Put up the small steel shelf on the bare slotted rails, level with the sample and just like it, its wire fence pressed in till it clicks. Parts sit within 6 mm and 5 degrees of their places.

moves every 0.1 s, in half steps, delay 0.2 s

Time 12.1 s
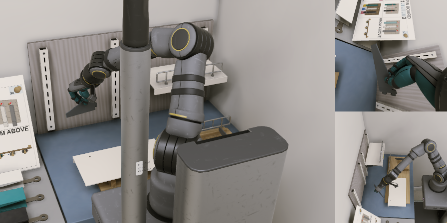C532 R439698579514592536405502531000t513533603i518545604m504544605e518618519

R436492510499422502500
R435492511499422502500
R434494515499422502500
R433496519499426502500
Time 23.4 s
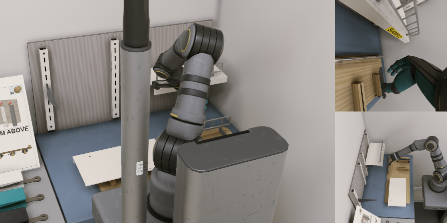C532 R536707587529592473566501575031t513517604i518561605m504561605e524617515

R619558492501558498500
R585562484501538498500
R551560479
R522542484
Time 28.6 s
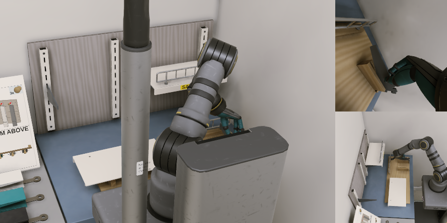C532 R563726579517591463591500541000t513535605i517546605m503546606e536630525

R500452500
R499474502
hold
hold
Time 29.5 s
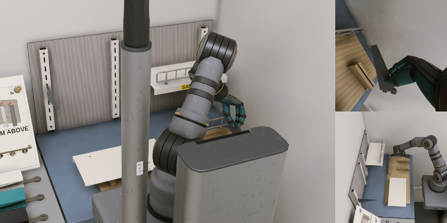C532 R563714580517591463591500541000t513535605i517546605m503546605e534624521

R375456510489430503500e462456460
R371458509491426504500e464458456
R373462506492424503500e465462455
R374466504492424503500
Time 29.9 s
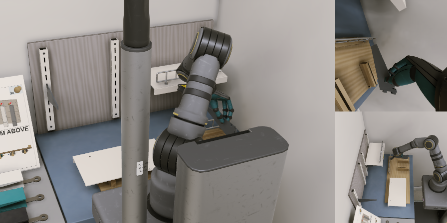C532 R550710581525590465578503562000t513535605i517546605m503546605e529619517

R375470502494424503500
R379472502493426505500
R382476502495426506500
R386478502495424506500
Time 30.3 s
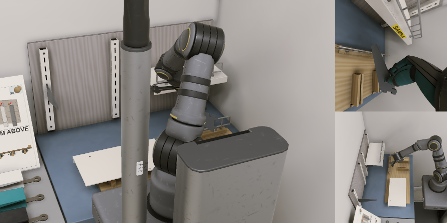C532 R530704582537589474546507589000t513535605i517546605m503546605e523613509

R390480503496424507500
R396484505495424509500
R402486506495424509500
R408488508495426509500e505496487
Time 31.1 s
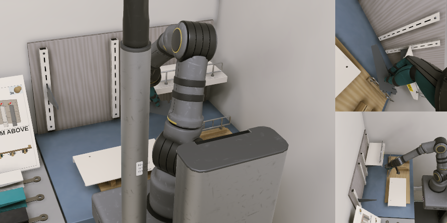C532 R496699583540591503464513592000t513535605i517546605m503546605e519609500

R435494520500424509500
R442494524501424507500
R449494525501424507500
R456494529503424506500
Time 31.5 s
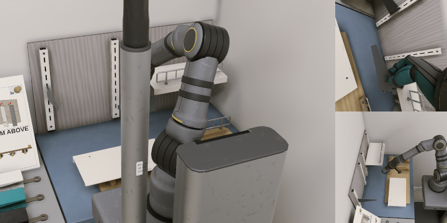C532 R484698586532593517429512569000t513535605i517546605m503546605e527612505

R463494532505424507500
R470494536507424508500
R477496540506424510500
R484496544506424510500
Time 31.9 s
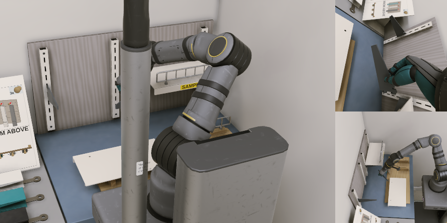C532 R476697590519594530406509534000t513535605i517546605m503546605e542625516

R491496547506424510500
R495496554508426511500
R499496563507426513500
R496500568505438512500
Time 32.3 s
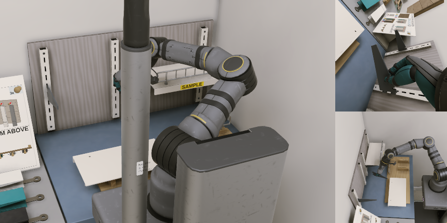C532 R472696597501593537400503493000t513535605i517546605m503546605e550644527

R487506568503458508500
R483508554503480504500
R487504534
hold
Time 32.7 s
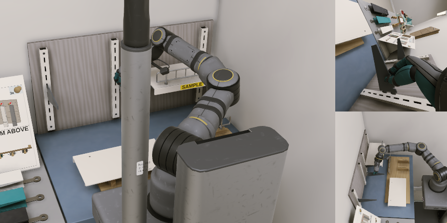C532 R471696608481592536409498458000t513535605i517546605m503546605e541658537

R499498506
hold
Rt500511496i500493497
Rt501510496
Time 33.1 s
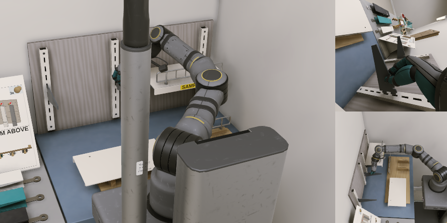C532 R469697612480591536410498456000t513535605i517546605m503546605e536659540

hold
Rt502510496i499494498
hold
hold
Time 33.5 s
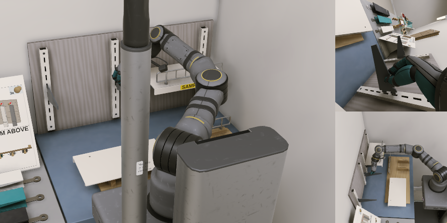C532 R469697612480591536410498456000t513534605i518545605m503546605e536659540

hold
hold
hold
hold
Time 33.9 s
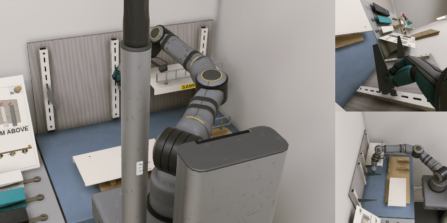C532 R469697612480591536410498456000t513535604i517546605m503545605e536659540

hold
R502498501499490502500
R501498503498482504500
R500498504498482504500
R499500506
hold
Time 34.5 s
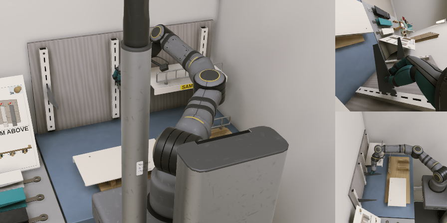C532 R469696612477591534413497451000t514535604i517546605m503545605e534660541

hold
R500498500
hold
hold
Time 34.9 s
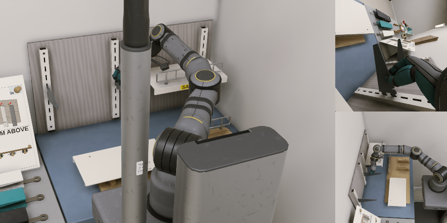C532 R469697613476591533415496448000t514535604i517546605m503545605e531661542

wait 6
R499498502
hold
hold
R499500502
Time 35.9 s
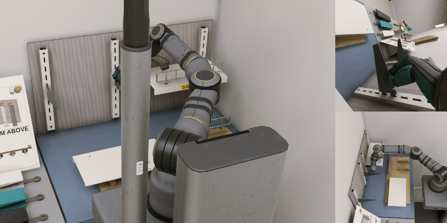C532 R469696613476591533414496448000t514535604i517546605m503545605e531661542

hold
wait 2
R499498502
hold
R498498504
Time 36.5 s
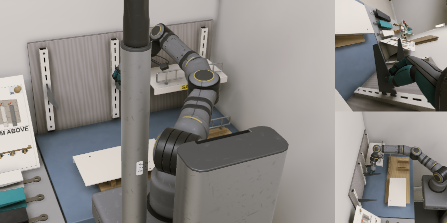C532 R468697613476591533415496448000t514535604i517546605m503545605e531661542

hold
hold
hold
hold
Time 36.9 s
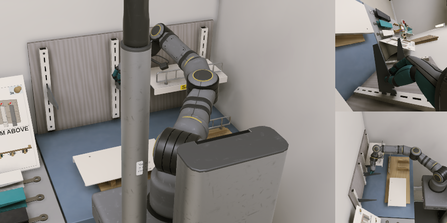C532 R468697614476591533414496448000t514535604i517546605m503545605e530661542

R500498500
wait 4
R498498504
R495498509
R495498513
R495500513
R498502508
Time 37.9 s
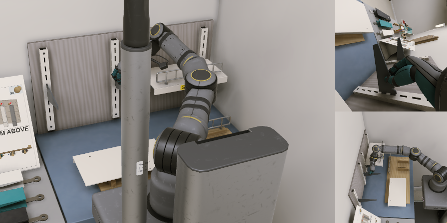C532 R468696615476591533415496448000t514535604i517546605m503545605e529661543

R498506504
R499510502
R499514502
hold
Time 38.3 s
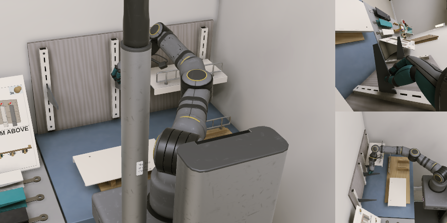C532 R467697616476591533415496448000t514535604i517546605m503545605e526661543

hold
R500502500
hold
hold
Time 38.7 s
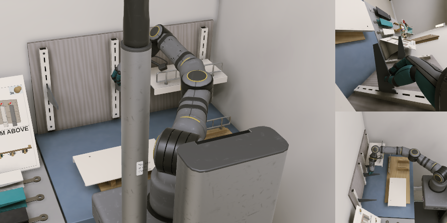C532 R467699616476591533415496448000t514535604i517546605m503545605e526662543

hold
Rt500505498i500497499m500498499
R500498500t501500500i500499500m500499500
R500496500t500499500i500501500m500501500
R503492499t500499500i500502500m500502500
R506478492t500498500i500503500m500503500
R512460486t500498500i500503500m500503500
R515448481t499493500i500506500m500507500e528482490
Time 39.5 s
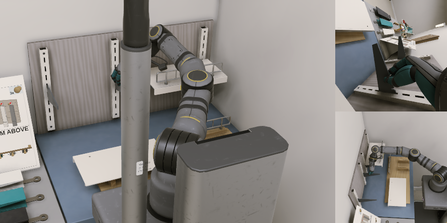C532 R467698616476591533414496448001t514533605i517548606m503546605e526662543

R516444479i500504500
R510460485
R506476492
Rt499499500
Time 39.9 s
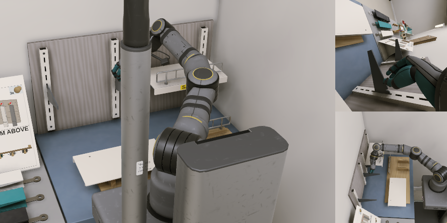C532 R469691613476591534414496448012t514528605i517553606m503552605e530659542

hold
hold
hold
R507490461490520486500t500506500i500494500m500495500
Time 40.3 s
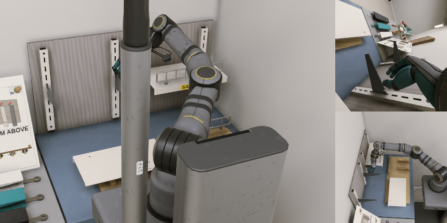C532 R470689612476591533414496448015t513526605i518553606m503554605e531658541

R515484420479542471500
R520486384473562461500m500494500
R520496371471574460500t500505498i500496498m500498499
R516510371475580462500t500501500i500499500m500498500e548392412
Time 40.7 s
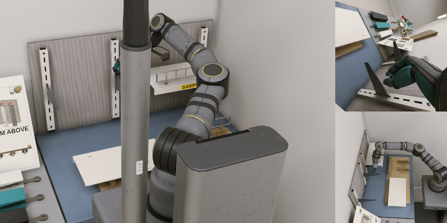C532 R472687606488595530409501460007t513530605i518549606m503550606e536654539

R511522375479584467500
R504534380483586473500
R498546386486588479500
R493562397490590486500
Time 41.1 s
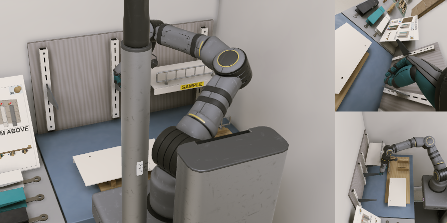C532 R475688585518597517402519501003t513532604i518547606m503548606e546637525

R487576408493592492500
R483592424494592499500
R481604441495592506500e399442465
R481612463494588512500e403468499
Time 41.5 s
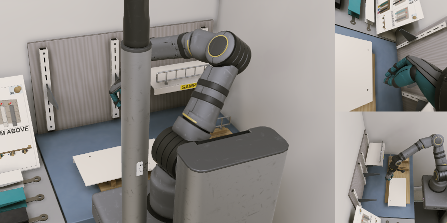C532 R474698568531595499416528546003t513532605i518547606m503547606e539620511

R481612484493582519500
R484600501493570519500
R486582509492554516500
R493554510494534511500
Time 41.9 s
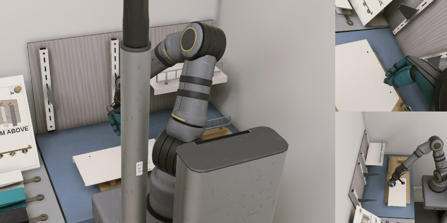C532 R471716561520596482445526579003t513532605i518547606m503547606e524613509

R496528507
hold
R499502502500502500500
hold
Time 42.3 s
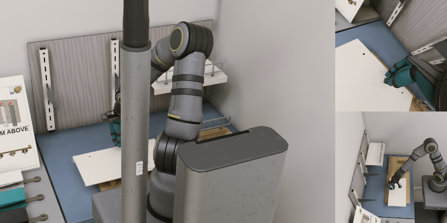C532 R469724562510597476459526588003t513532605i518547606m503547606e517616515

hold
hold
Rt500486500
Rt500476500
Rt500466500
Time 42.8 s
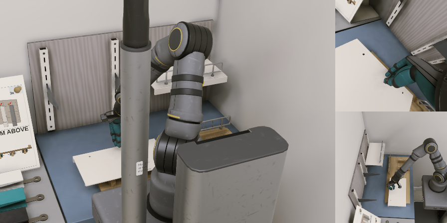C532 R469725562510597476460526588003t513532605i518547606m503547606e517616515

Rt501470499
Rt501478498
Rt500482495
hold
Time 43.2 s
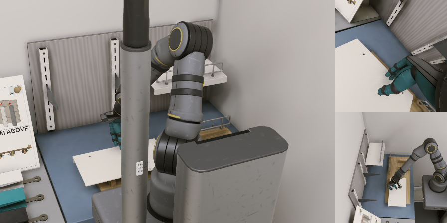C532 R469725562510597476460526588034t513500606i518547606m503547606e517616515

hold
hold
R489508526488500494500
R478518552475500487500
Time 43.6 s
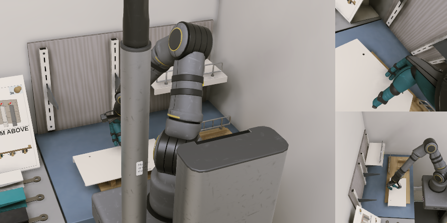C532 R469725562510597476460526588051t513483601i518547606m503547606e517616515

R469526567464500483500
R470532566459500483500
R477538549457500482500
R483546532456500481500
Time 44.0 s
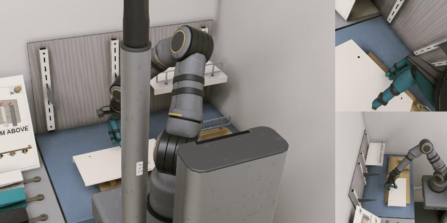C532 R466727568516593467462537585052t513483601i518547606m503547606e519623525

R492552516457500480500
R496554503458500481500
R503546490464500483500
R506534480471500487500e480556521
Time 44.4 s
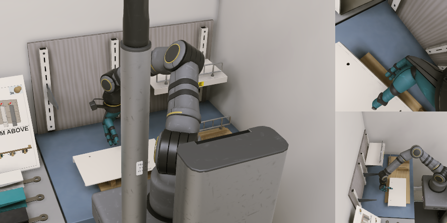C532 R463733574524580445467560573052t513482600i518547606m503547606e514640538

R511520474478500491500e494532511
R514512469486500493500e504514505
R516506465489500494500
R516506465489500494500
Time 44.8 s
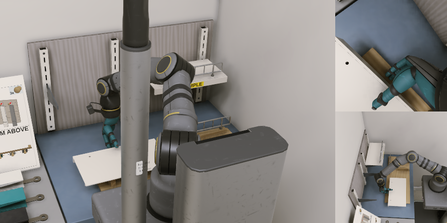C532 R464739571531566432472575560052t513482600i518547606m503547606e510650542

R516506465485500494500
R514504469481500493500
R510490476480500492500
R507474486478500491500
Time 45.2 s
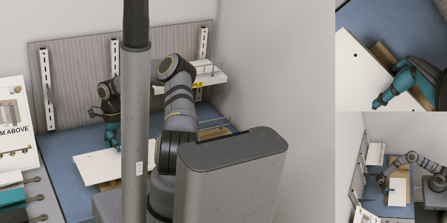C532 R466740566533561428475579555052t513482600i518547606m503547606e511650542

R504460493480500492500
R501454498482500491500i500499499
R501450498484500492500
R501452498484500492500
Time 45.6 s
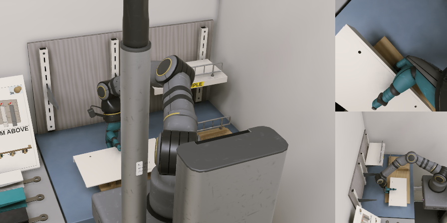C532 R468737562535550421479586546053t513482600i518548606m503547606e510652542

R501464498
hold
R500490500
hold
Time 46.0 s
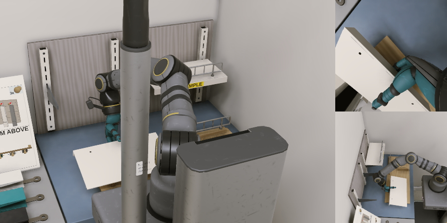C532 R468730562537542417483591538053t513482600i518549606m503547606e508652542

hold
hold
Rt500508503
Rt500518504
Rt499525505
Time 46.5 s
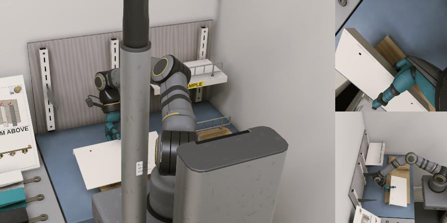C532 R468729562538541417484591537053t513482600i518549606m503547606e508652542

Rt499535503
Rt501538498
Rt503538493
Rt506536487
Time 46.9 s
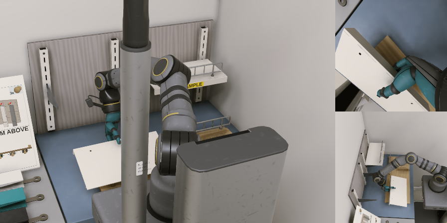C532 R468729562538541417484591537029t512507606i518549606m503547606e508652542

Rt506535481
Rt506535479
Rt505534477
Rt505534476m500499499
